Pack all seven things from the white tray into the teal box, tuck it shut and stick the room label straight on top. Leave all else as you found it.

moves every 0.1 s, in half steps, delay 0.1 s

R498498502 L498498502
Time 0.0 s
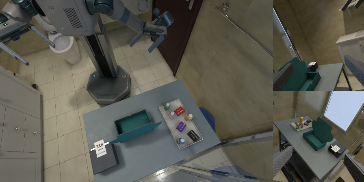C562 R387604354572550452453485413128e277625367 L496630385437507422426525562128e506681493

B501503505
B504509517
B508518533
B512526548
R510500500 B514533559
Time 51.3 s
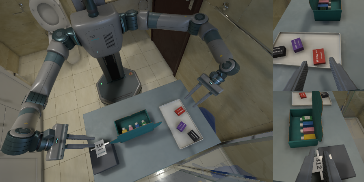C562 R439660268567574506508500400020e350656321 L567683323442572462445500583054e585632432

hold
hold
L482518490
L465538481
L450558470
L445564467
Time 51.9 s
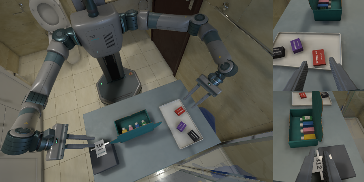C562 R439660268567574506508500400020e350656321 L565685322442572462445500583054e585633431

L448560469e487522462
L458550476
L471530485
L485516494
L494504498
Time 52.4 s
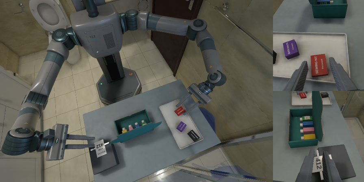C562 R439660268567574506508500400020e350656321 L556696316442572462445500584054e583637426

hold
hold
L499496502500500500483
hold
hold
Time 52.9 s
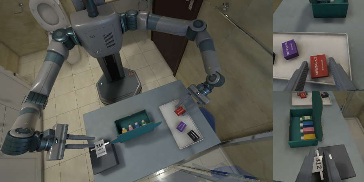C562 R439660268567574506508500400020e350656321 L555697315442572462445500583040e583637425

hold
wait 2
L497464501500500500497
L490430498500496500500
L451410483500476500500
L412412473500454500500e501426523
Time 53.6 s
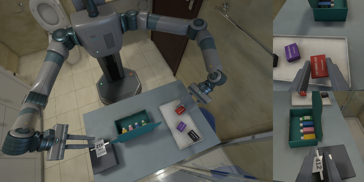C562 R439660268567574506508500400020e350656321 L555691315443572461444500583039e583635426

L393432468500442500500e495410518
L398452468498442499500e485404504
L407468472499444502500e473402486
L416478474499446502500e459392472
L425482478499452502500e447386464
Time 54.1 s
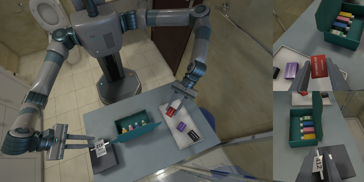C562 R439660268567574506508500400020e350656321 L536680308462573443417500556039e582618429

L435484482499458502500e434382455
L443488485499464502500e426390449
L447490485499466502500e425406446
L447492485502466501500e433432446
L446494487502466501500e450466449
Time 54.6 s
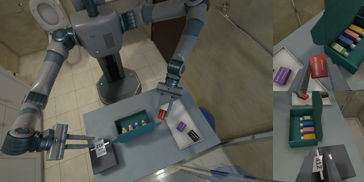C562 R439660268567574506508500400020e350656321 L524678304478572434405500532039e569595421

L436496480500458500500e462508435
L422498473499446502500e463536416
L409496463497438501500e444544391
L390498455494430501500e397526363
L370504449496426499500e346512343
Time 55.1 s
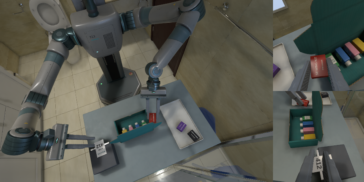C562 R439660268567574506508500400020e350656321 L509678299501573432400500499039e560594408

L369510451497438501500e333506355
L381514457497458501500
L417512472497478501500
L456506486
hold
